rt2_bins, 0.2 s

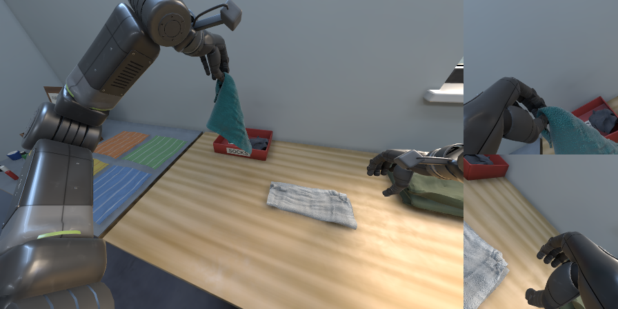R 591 -161 932, 8 3 -100, 93 35 9, 52, tips 15 14 124, 21 80 125, 4 80 125, -12 80 122, -28 82 109. L 559 294 1187, 42 7 -91, -89 -16 -42, 0, tips 17 -46 121, 21 -61 126, 4 -60 126, -12 -54 122, -27 -55 109. Base. Head 28 30. Camera 156 43 1282, 68 41 -61, 47 -88 -8

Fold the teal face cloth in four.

0 128 128 128 128 128 128 117 128 128 128 128 128 128 128 128 128 128 128 128 128 128 128 128 128 128 128 128 128 255 128 128 128 128 128 128 128 128 128 128 128 128 128 128 128 116 170 141 128 128
